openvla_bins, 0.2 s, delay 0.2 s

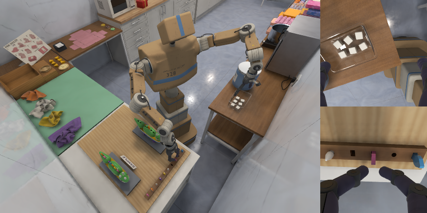R 103 345 1039, 26 71 65, 64 -63 43, 15, tips 0 -16 146, 0 16 146. L 617 -120 1151, 6 61 79, -87 42 -26, 126, tips 0 75 146, 0 -74 147. Base. Camera 1915, -7 -61 -79

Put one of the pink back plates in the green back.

128 133 134 128 127 129 29 128 128 128 128 128 128 128 128 128 128 128 128 255 128 128 128 128 128 128 128 128 128
